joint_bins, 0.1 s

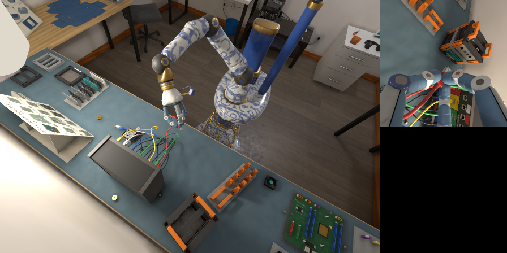R joints 85 44 75 88 4 61 -14, 551 -154 320, 46 59 -67, 89 -28 37, 7, tips 0 -13 145, 6 3 143, -12 9 146. Torso joints 514. Base. Camera 910 26 953, -49 -18 -85, -44 89 7

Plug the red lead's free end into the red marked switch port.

127 124 124 130 130 116 137 0 128 129 127 128 128 128 128 128 128 128 128 128 128
